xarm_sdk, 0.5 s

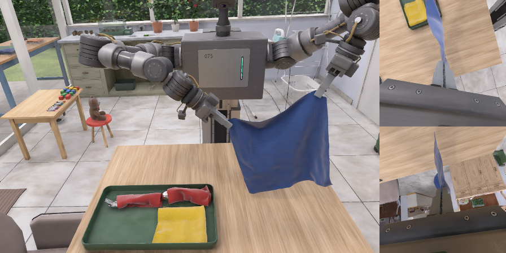R 473 -3 333, 0 76 -65, -100 0 0, 2. L 490 267 445, -6 -38 -92, -88 46 -14, 2. Base. Camera 1267 -65 756, -88 -7 -48, -6 100 -4
right.set_servo_cartesian([473.4, -2.8, 332.8, 179.8, 49.1, -90.1])
right.set_gripper_position(14)
left.set_servo_cartesian([489.7, 266.5, 444.9, -171.6, -21.4, -120.6])
left.set_gripper_position(15)
base.move(0.0, 0.0, 0.0)

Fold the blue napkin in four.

right.set_servo_cartesian([500.1, 21.1, 358.8, 180.1, 40.2, -89.9])
right.set_gripper_position(22)
left.set_servo_cartesian([509.1, 309.9, 419.9, -174.6, -25.9, -106.4])
left.set_gripper_position(23)
base.move(0.2, 0.0, 0.0)
